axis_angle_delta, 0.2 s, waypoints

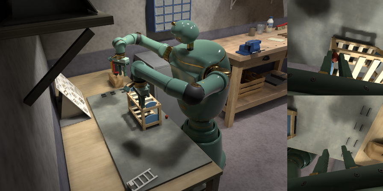R 458 -313 198, 0 0 -100, 50 -87 0, 33. L 501 111 184, -2 -7 -100, -1 -100 7, 17. Base. Camera 852 991 763, -33 -81 -48, -91 41 -7

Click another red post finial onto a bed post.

left position: 0.0 0.0 -0.5; rotation: 0.50 -0.79 0.36 0.1; gripper: 0.0
base: 0.0 0.0 0.0
